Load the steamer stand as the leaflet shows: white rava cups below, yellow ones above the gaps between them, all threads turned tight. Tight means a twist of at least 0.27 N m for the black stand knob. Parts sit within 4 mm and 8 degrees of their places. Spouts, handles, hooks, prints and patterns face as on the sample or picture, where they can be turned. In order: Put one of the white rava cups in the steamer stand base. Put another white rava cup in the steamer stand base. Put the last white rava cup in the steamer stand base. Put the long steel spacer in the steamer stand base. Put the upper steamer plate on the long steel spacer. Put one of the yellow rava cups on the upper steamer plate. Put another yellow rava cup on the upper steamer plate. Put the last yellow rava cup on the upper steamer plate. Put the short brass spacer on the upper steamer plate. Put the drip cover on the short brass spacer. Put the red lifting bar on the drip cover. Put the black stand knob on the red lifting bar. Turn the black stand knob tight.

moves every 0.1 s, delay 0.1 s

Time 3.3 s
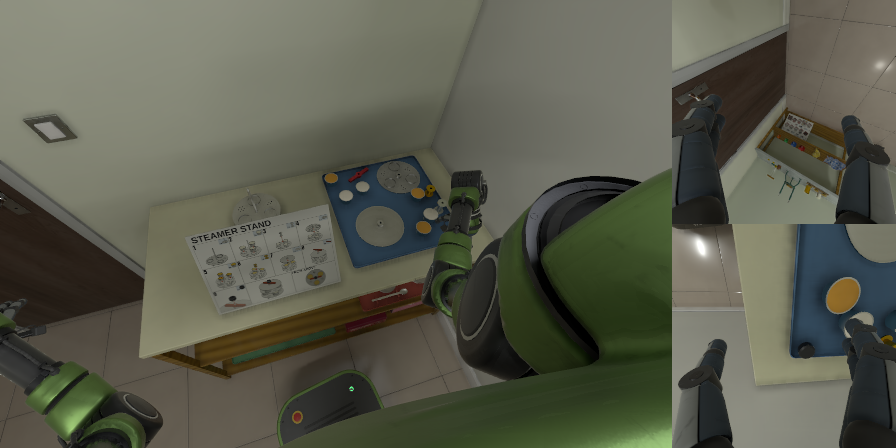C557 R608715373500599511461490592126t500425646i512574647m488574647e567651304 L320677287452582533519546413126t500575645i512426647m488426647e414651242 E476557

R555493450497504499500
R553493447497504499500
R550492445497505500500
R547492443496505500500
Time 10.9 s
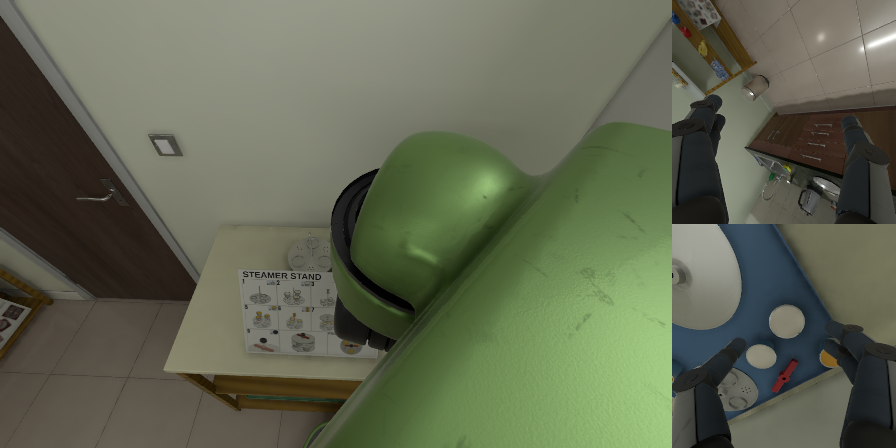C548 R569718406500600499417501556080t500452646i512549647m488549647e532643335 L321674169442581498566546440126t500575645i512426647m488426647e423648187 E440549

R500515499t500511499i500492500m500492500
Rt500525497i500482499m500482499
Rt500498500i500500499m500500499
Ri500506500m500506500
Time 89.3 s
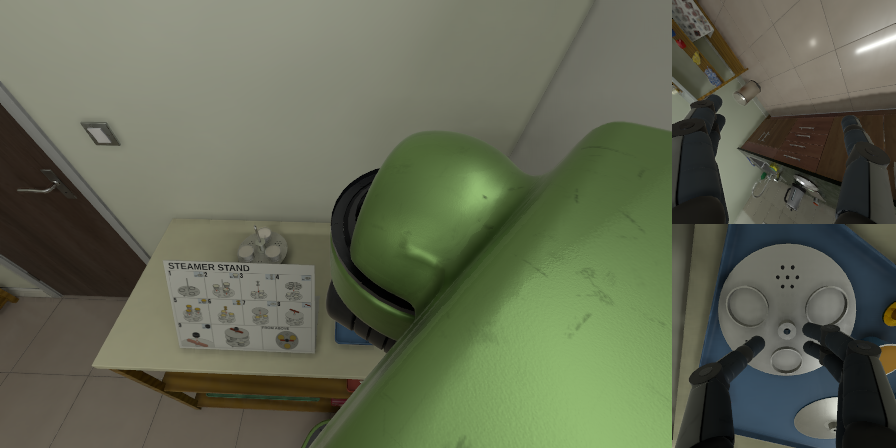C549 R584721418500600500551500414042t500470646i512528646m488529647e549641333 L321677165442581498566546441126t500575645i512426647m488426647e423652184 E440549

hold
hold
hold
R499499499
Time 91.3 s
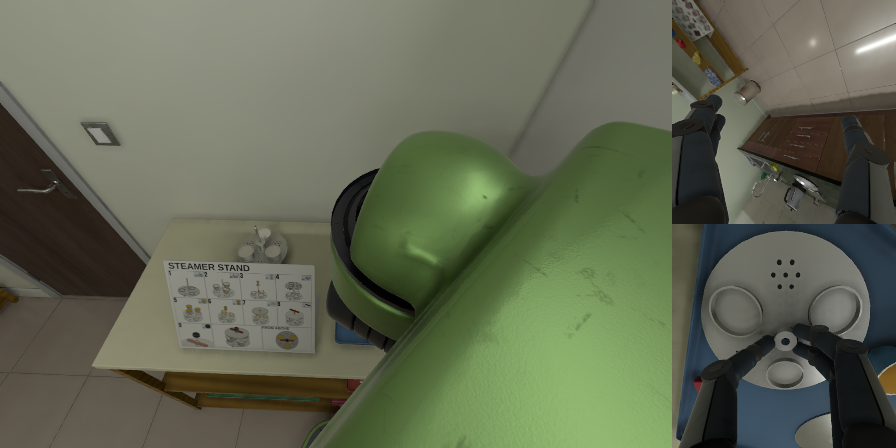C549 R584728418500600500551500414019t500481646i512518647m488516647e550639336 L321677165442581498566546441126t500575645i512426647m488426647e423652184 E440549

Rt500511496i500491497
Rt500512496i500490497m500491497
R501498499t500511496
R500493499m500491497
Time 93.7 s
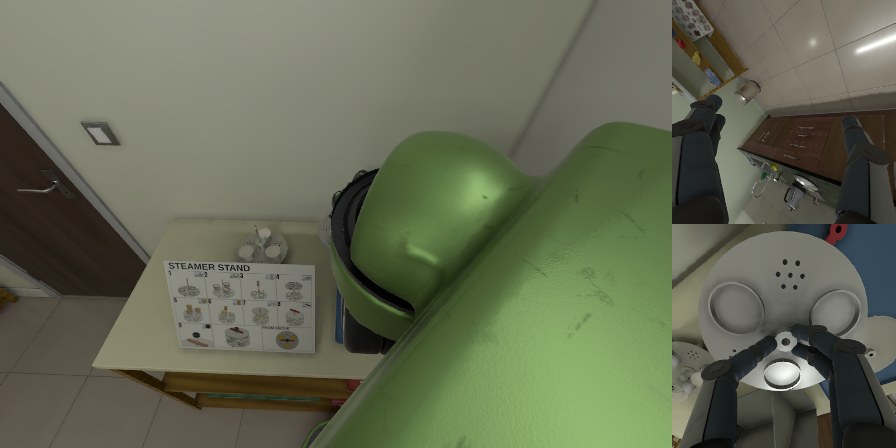C549 R501695415500600501592500461014t500484644i512516646m488515646e517653323 L321677165442581498566546441126t500575645i512426647m488426647e423652184 E440549

R426483497500481500500
R427482498500481500500
R427483497500482501500
R426482497500482501500
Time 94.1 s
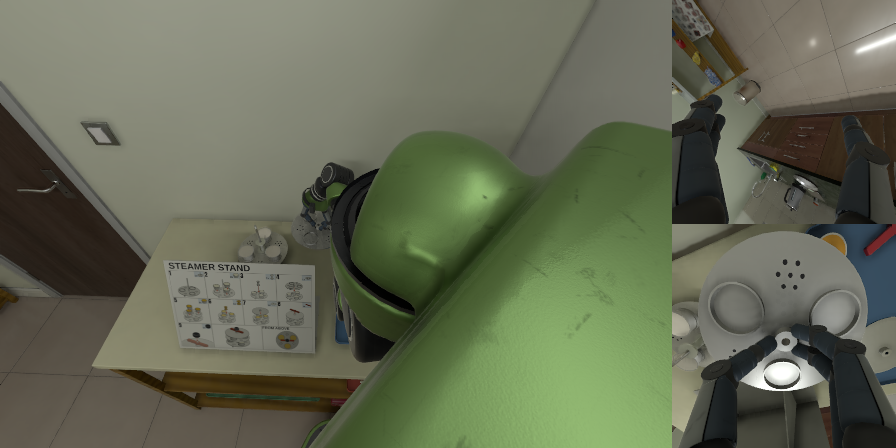C549 R478690415501600501598499481014t500484644i512516646m488515646e510650328 L321677165442581498566546441126t500575645i512426647m488426647e424652184 E440549

R426483497500483501500
R426483497500484501500
R427484497500485500500
R429486497500487500500
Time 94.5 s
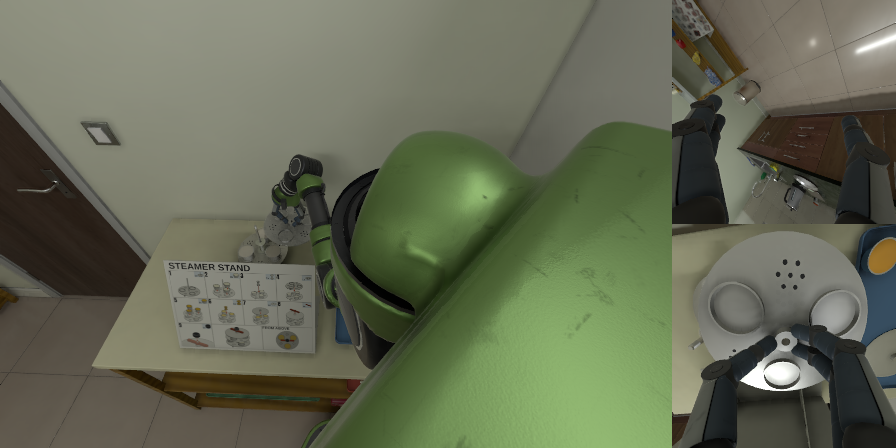C549 R455685414500600500600500499014t500484644i512516646m488515646e500644334 L322677165442581498566546441126t500575645i512426647m488426647e424652184 E440549

R433489498500489500500
R444494498500491501500
R456499498500493501500
R471505498
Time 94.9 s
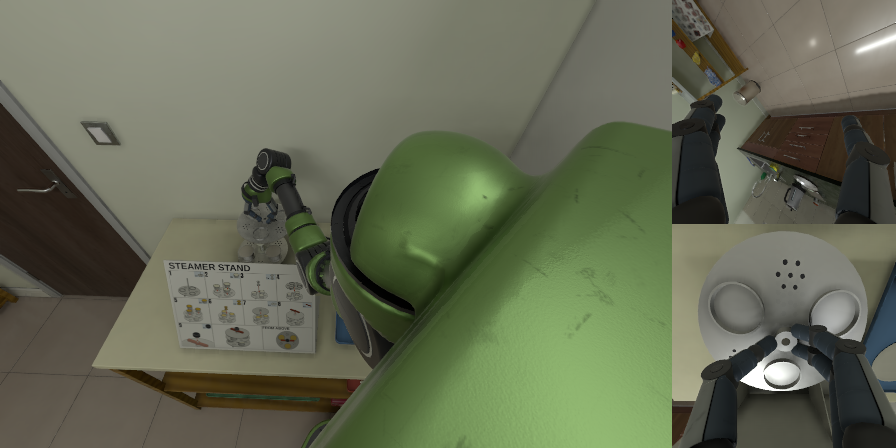C549 R435683413501600500599499511014t500484644i512516646m488515646e490638339 L322677165442581498566546441126t500575645i512426647m488426647e424652184 E440549

R484508498
R493507498
hold
hold
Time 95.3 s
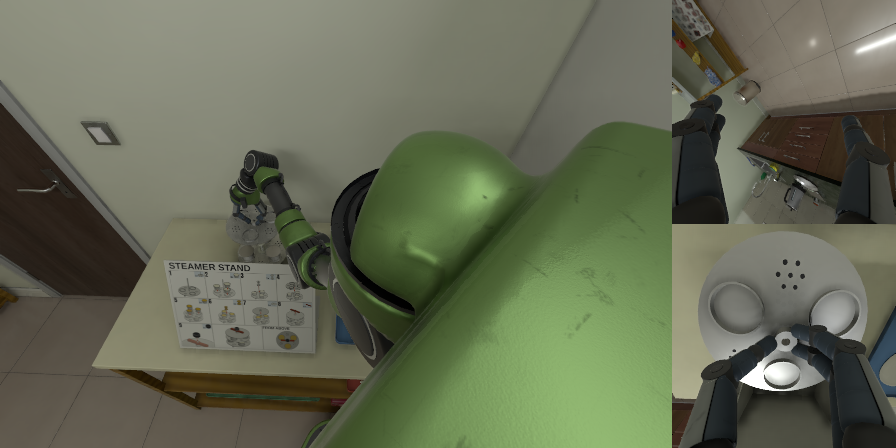C549 R429685413500600500599500513014t500484644i512516646m488515646e488637339 L322677165442581498566546441126t500575645i512426647m488426647e424652184 E440549

hold
hold
R501502499502496498500
R501505499503492496500
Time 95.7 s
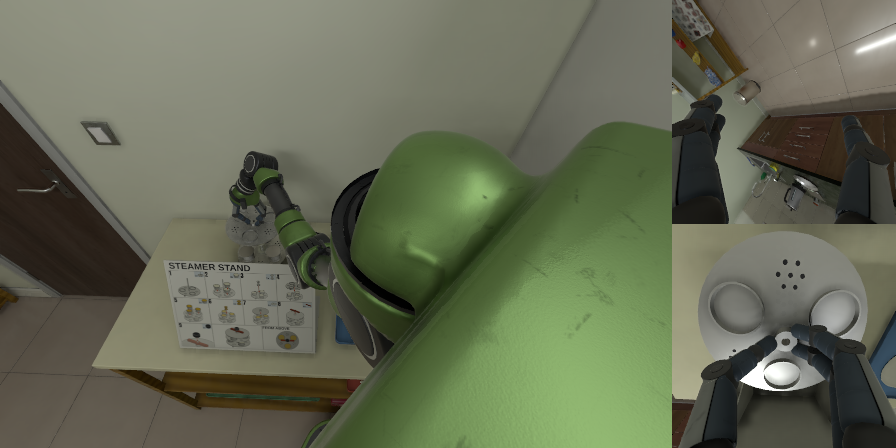C549 R429686413500600500599500514014t500484644i512516646m488515646e488637339 L322677165442581498566546441126t500575645i512426647m488426647e424652184 E440549

R500507499
R500507499501495498500t500515494i500485494
R500505499
R501503499
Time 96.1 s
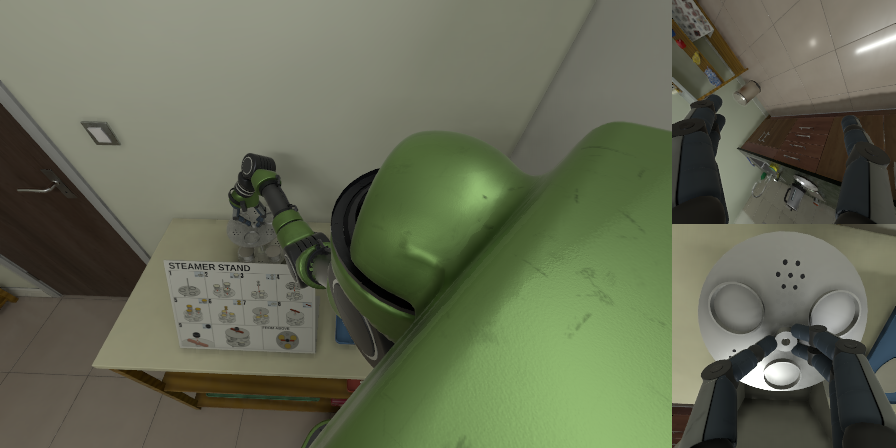C549 R429688413503600503598496520014t500484644i512516646m488515646e487636340 L322677165442581498566546441126t500575645i512426647m488426647e424652184 E440549

hold
hold
hold
R501499499
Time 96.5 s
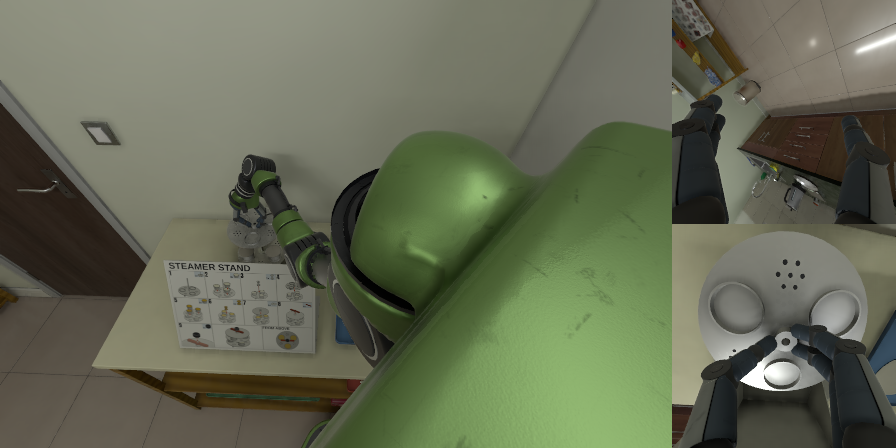C549 R429689413503600502598496521014t500484644i512516646m488515646e487636340 L322677165442581498566546441126t500575645i512426647m488426647e424652184 E440549

hold
hold
R501506499
R501515499
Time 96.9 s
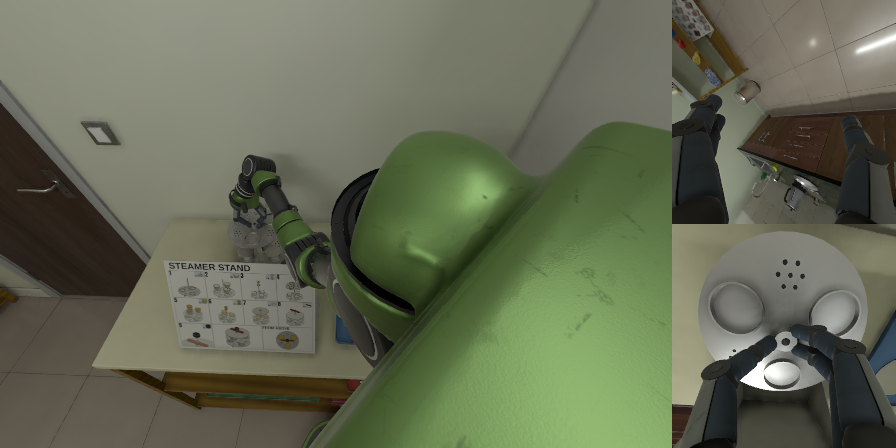C549 R429689413503600502598496521014t500484644i512516646m488515646e487636340 L322677165442581498566546441126t500575645i512426647m488426647e424652184 E440549

R501526499
R501533499
R501537499
R501538499
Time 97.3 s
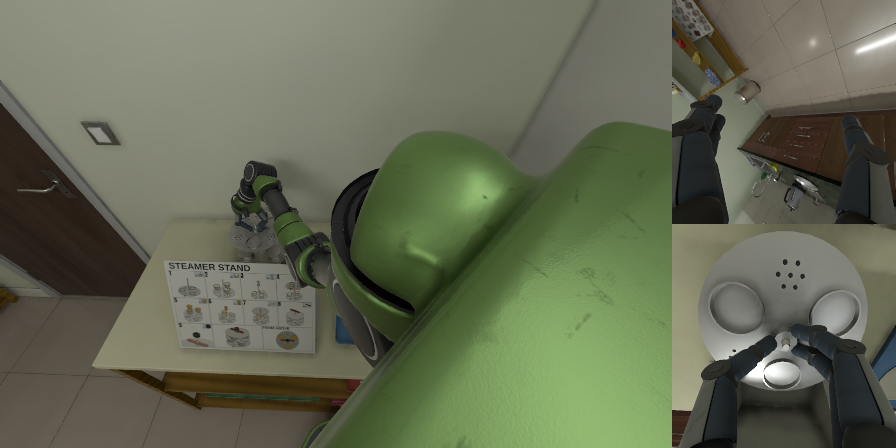C549 R429697413503600502598496521014t500484644i512516646m488515646e487635340 L322677165442581498566546441126t500575645i512426647m488426647e424652184 E440549

R501534499
R501528499
R501520498501500500500
R501513499
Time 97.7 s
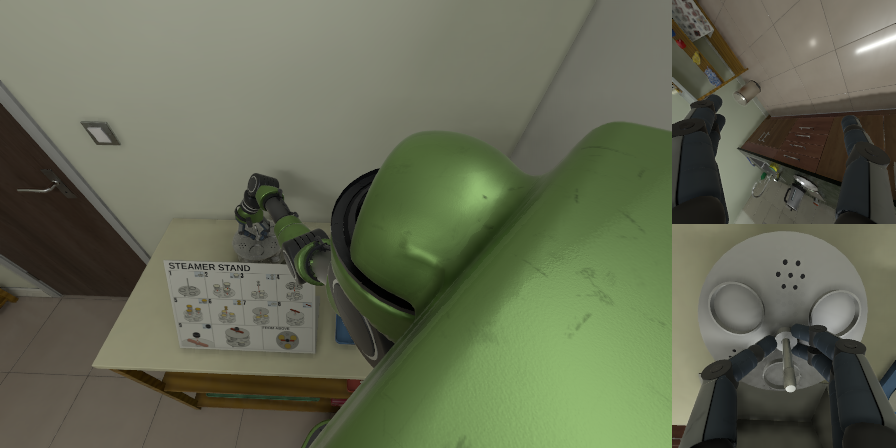C549 R429708413503600502598496521014t500484644i512516646m488515646e486634342 L322677165442581498566546441126t500575645i512426647m488426647e424652184 E440549

hold
R501502499
hold
hold
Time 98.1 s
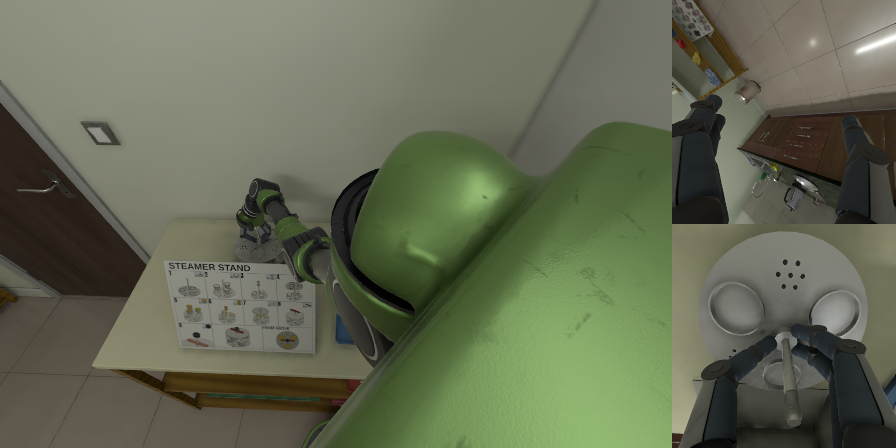C549 R429711413503600503598496521014t500484644i512516646m488515646e486634342 L322677165442581498566546441126t500575645i512426647m488426647e424652184 E440549

R501499499500499500500t500511496i500488495m500490496
Rt500504499i500496499m500496499
Rt500499500i500501500m500501500
Rt500498500i500502500m500502500
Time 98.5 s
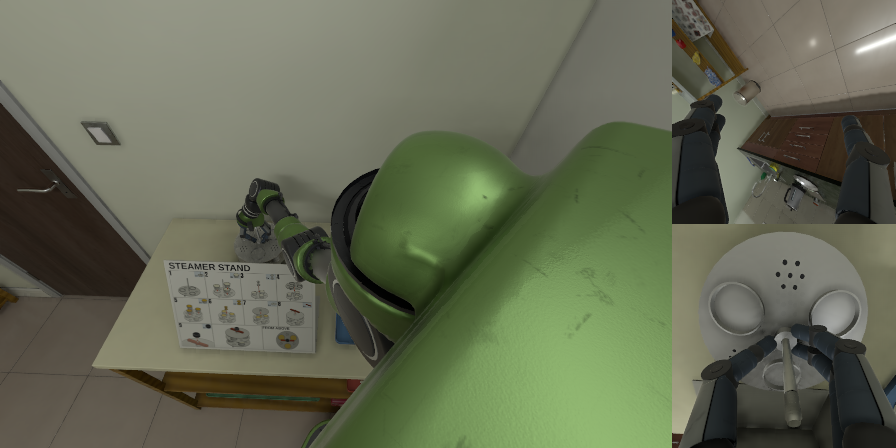C549 R429711413503600503598496521016t500483645i512517646m488515646e486633342 L322677165442581498566546441126t500575645i512426647m488426647e424652184 E440549

Rt500497500i500503500m500503500
Rm500503500
Ri500502500
Ri500502500m500503500
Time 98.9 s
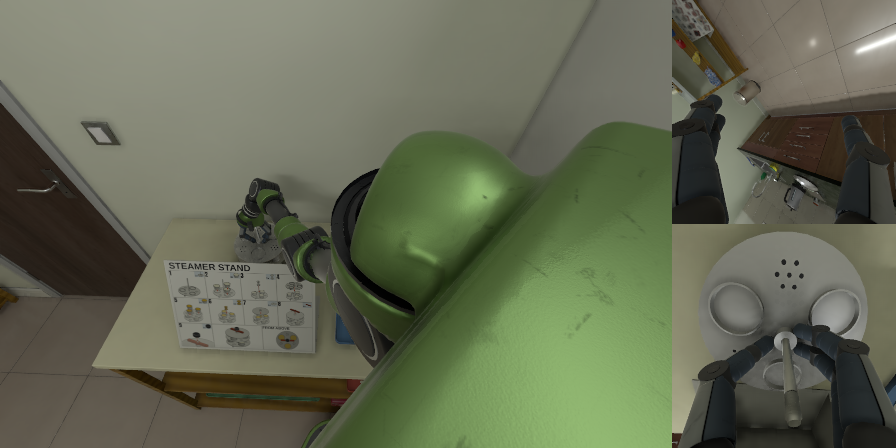C549 R429711413503600503598496522022t500480645i512519647m488518646e486633342 L322677165442581498566546441126t500575645i512426647m488426647e424652184 E440549

R501498499t500496500i500504500m500505500
R501491499t500487501i500512500m500513500
R501482499t500479501i500520500m500520500
R502466499t500479500i500521500m500521500
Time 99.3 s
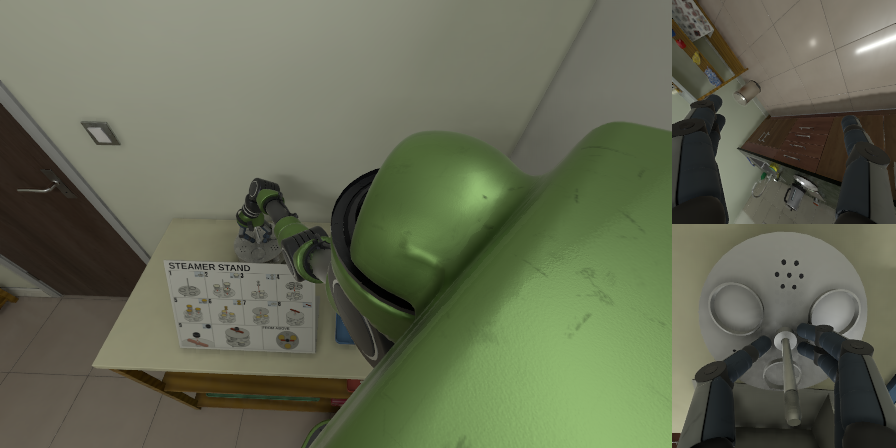C549 R429710413503600503598496522038t500472645i512527647m488527646e486634342 L322677165442581498566546441126t500575645i512426647m488426647e424652184 E440549

R504453498m500515500
R510440497500501500500t500493500
R517434495500502500500
R531435493501505500500
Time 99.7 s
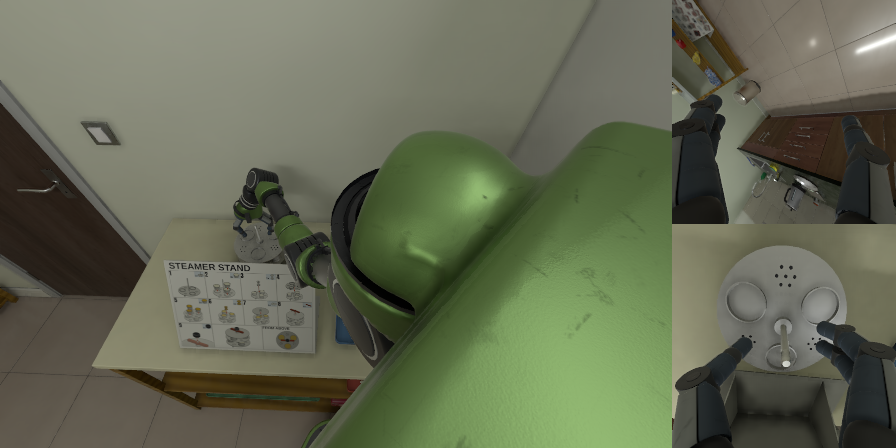C549 R430696413503600503598496521073t500454645i512544647m488545647e489637339 L322677165442581498566546441126t500575645i512426647m488426647e424652184 E440549

R544443491502508499500
R558460488502511499500
R568477486502513499500
R573494485502514498500
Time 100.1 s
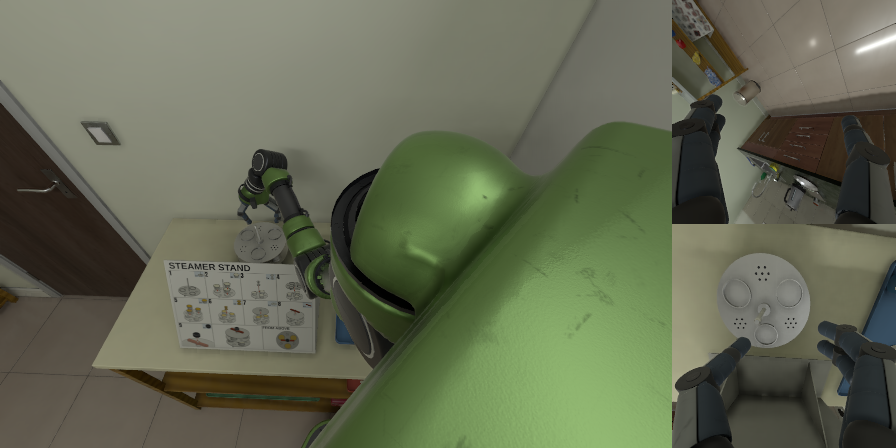C549 R443679410504600505599496513074t500453646i512545647m488545647e497644333 L322677165442581498566546441126t500575645i512426647m488426647e424652184 E440549

R575506485503515498500
R575513485503516498500
R575517485504516498500
R575517485504517498500
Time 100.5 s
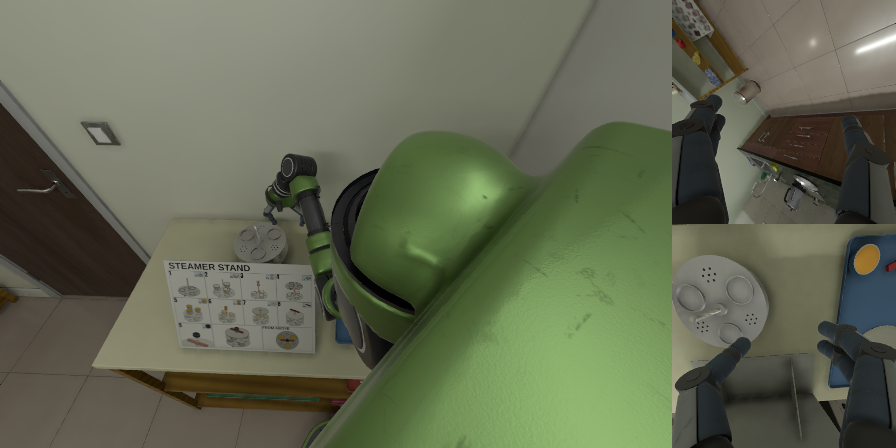C549 R466681406506600508600494497074t500454646i512545647m488545647e507652322 L322677165442581498566546441126t500575645i512426647m488426647e424652184 E440549

R575518485504518498500
R574518485504518499500
R574518485504519499500
R574518485505519498500
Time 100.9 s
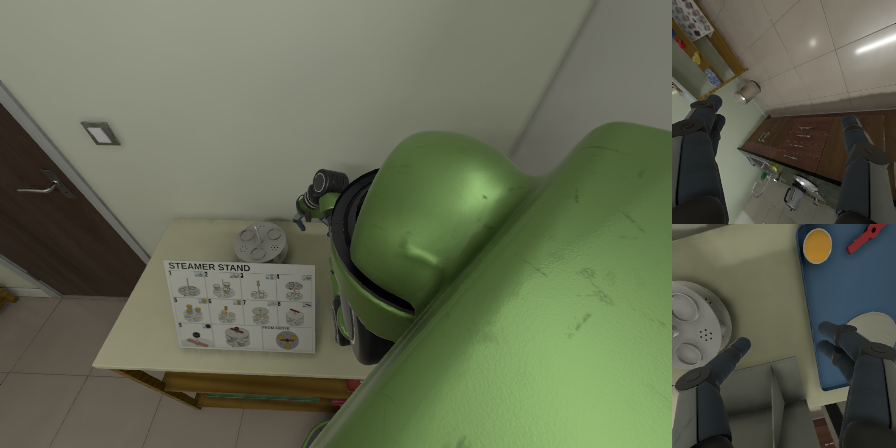C549 R489686403509599510597494478074t500454646i512545647m488545647e515657310 L322677165442581498566546441126t500575645i512426647m488426647e424652184 E440549

R575518485504519498500
R575518485504519498500
R574518485505519498500
R574519485505519498500
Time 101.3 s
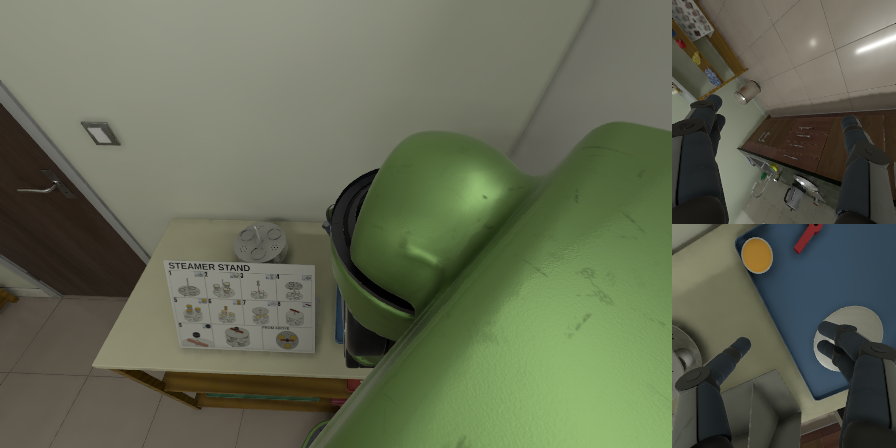C549 R513692399512598513591494458074t500454646i512545647m488545647e519660300 L321677165442581498566546441126t500575645i512426647m488426647e423652184 E440549

R574519485505519498500
R575518485504518498500
R575518485504518498500
R575518485504518498500
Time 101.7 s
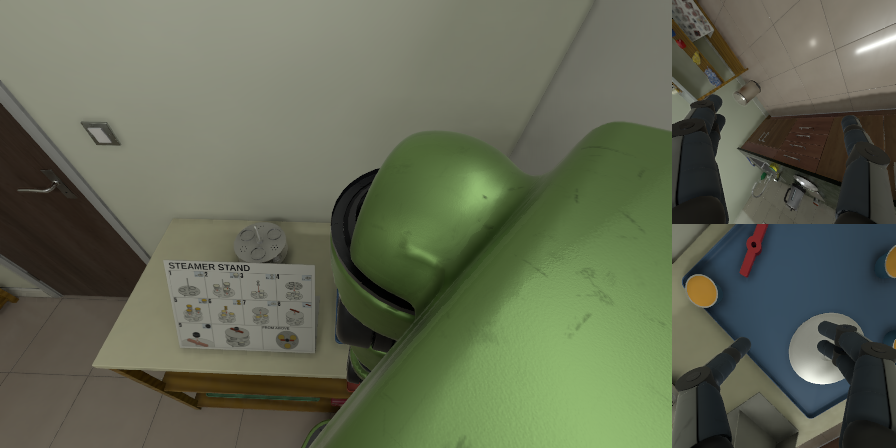C549 R536698394516598515580496440074t500454646i512545647m488545647e521661293 L321677165442581498566546441126t500575645i512426647m488426647e423652184 E440549

R574519485504517498500
R574519485504516498500
R574519486504516498500
R574520486503515498500
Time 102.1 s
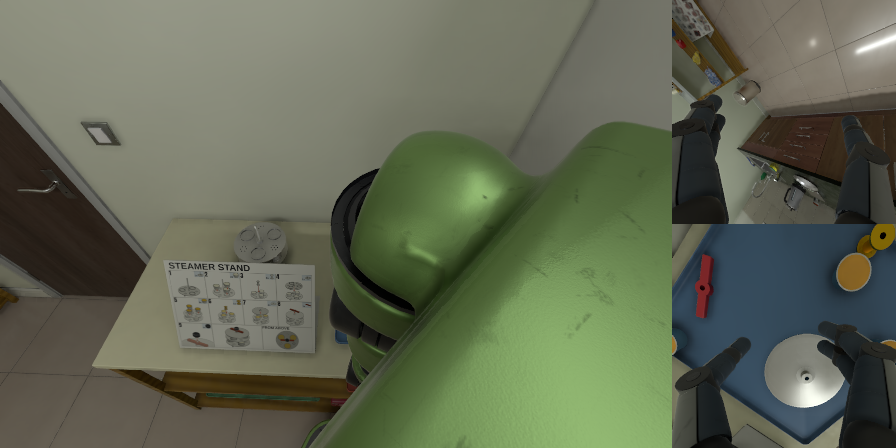C549 R556703391520597516569497428074t500454646i512545647m488545647e522661292 L321677165442581498566546441126t500575645i512426647m488426647e423652184 E440549

R572522486503514499500
R566523487503512499500
R557523488502509499500
R541521491501507499500
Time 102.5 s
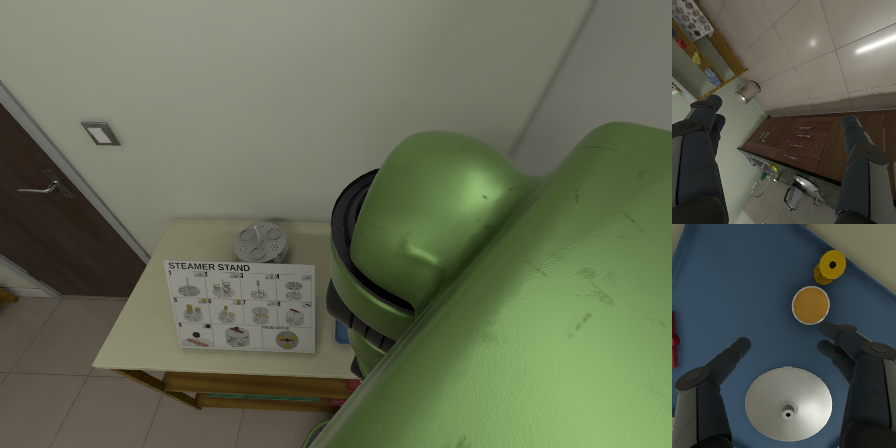C549 R580711387523596516556500417074t500454646i512545647m488545647e526660295 L321677165442581498566546441126t500575645i512426647m488426647e423652184 E440549

R527518494501504499500
R514512497
hold
hold
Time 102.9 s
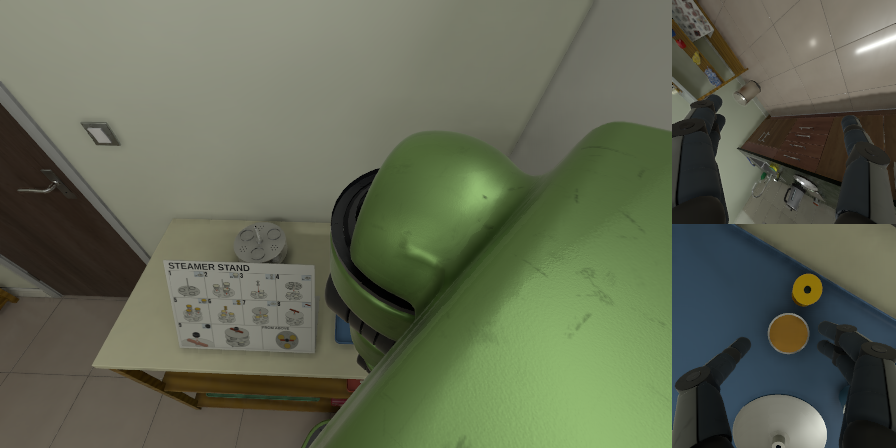C549 R589716385525596515553500415074t500454646i512545647m488545647e528660296 L321677165442581498566546441126t500575645i512426647m488426647e423652184 E440549

R502500499
hold
R501500499
hold
